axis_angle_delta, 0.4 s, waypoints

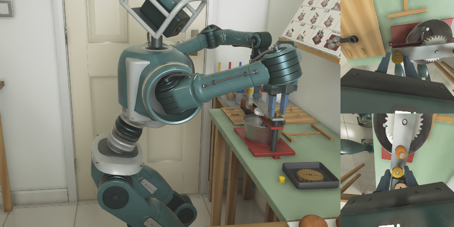R 424 -118 157, 0 1 -100, 95 32 0, 37. L 431 92 157, 0 0 -100, -37 -93 0, 37. Base. Camera -144 -1285 579, 16 93 -33, 99 -17 1

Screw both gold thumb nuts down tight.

right position: 0.1 0.0 0.0; rotation: 0.00 -0.01 1.00 55.3
left position: 0.0 0.0 0.0; rotation: 0.00 0.00 1.00 55.8
base: 0.0 0.0 0.0
